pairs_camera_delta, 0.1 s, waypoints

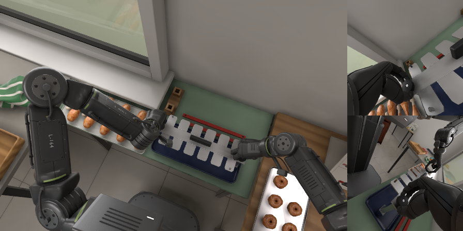R 243 147 919, 2 35 93, -99 -10 7, 21, tips 12 23 104, 20 57 105, 5 56 104, -8 34 51, -18 33 46. L -49 36 966, 0 36 93, -27 90 -34, 21, tips 12 -22 104, 20 -56 105, 5 -55 105, -8 -34 52, -17 -33 47. Base. Camera 1839, -2 -35 -93

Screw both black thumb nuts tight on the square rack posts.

R: position x=-1 y=-1 z=+0 rotation rx=+1.3 ry=+16.3 rz=+43.2 grip=-15 thumb thumb_x=+3 thumb_y=+17 thumb_z=-5 index index_x=-1 index_y=-10 index_z=-2 middle middle_x=+0 middle_y=-7 middle_z=-1 ring ring_x=+0 ring_y=+1 ring_z=-3 little little_x=+0 little_y=+0 little_z=-2 | L: position x=-1 y=-1 z=+0 rotation rx=+0.9 ry=+13.6 rz=+34.1 grip=-14 thumb thumb_x=+2 thumb_y=-18 thumb_z=-6 index index_x=-2 index_y=+12 index_z=-3 middle middle_x=+0 middle_y=+8 middle_z=-3 ring ring_x=+0 ring_y=+0 ring_z=-2 little little_x=+0 little_y=+0 little_z=-2 | base forward=+0 left=-1 turn_left=+0.0
